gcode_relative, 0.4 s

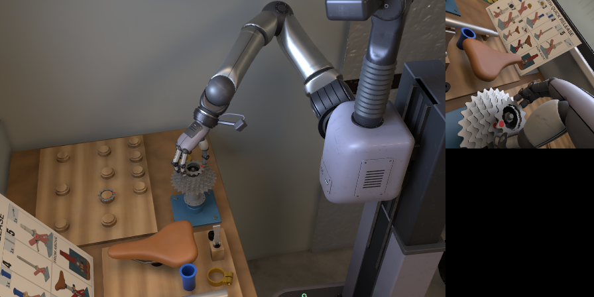R 433 -93 160, 0 6 -100, 86 50 3, 51, tips 13 6 104, 20 70 105, 5 69 105, -8 35 52. Base. Camera 466 861 1044, -8 -75 -65, -99 12 -1

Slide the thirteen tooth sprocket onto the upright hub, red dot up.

G91 G1 X2.0 Y0.7 Z-2.9 A0.1 B0.0 C-0.5 S36.7
